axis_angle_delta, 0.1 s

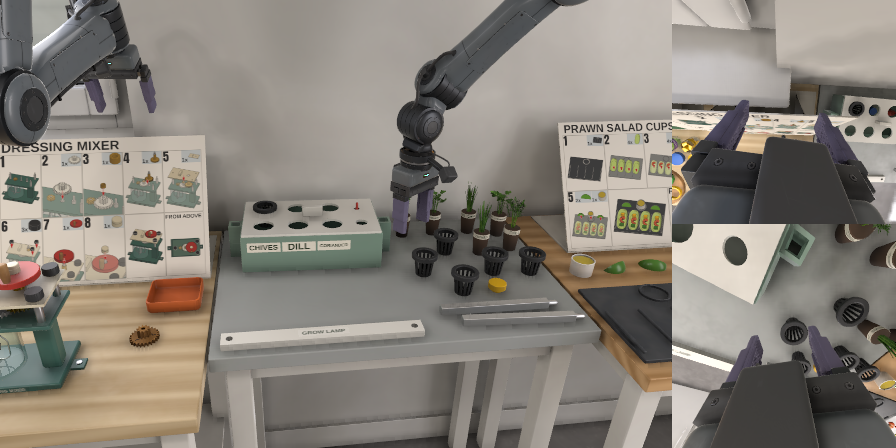R 254 -319 121, 1 1 -100, 70 -71 0, 66. L 356 270 332, 34 0 -94, 0 -100 0, 94. Base. Camera -758 -154 617, 89 -1 -45, 0 -100 1

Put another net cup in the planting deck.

right position: -0.9 -2.6 -2.1; rotation: -0.23 0.97 0.13 0.2
left position: 0.0 0.0 0.0; rotation: 0.96 0.10 0.26 0.1
base: 0.0 0.0 0.0
